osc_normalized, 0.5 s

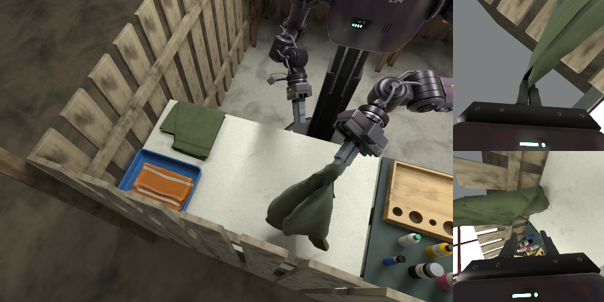R 428 -135 380, 76 34 -56, -47 -31 -82, 47. L 699 -23 637, 93 -31 -17, 17 81 -56, 2. Base. Camera 988 -116 1211, -39 -24 -89, -35 93 -9

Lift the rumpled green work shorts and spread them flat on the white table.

[-0.002, 0.000, 0.000, 0.000, 0.000, 0.000, 0.14, 0.083, 0.003, 0.003, 0.000, 0.000, 0.000, 1.00, -0.099, 0.001, -0.001]
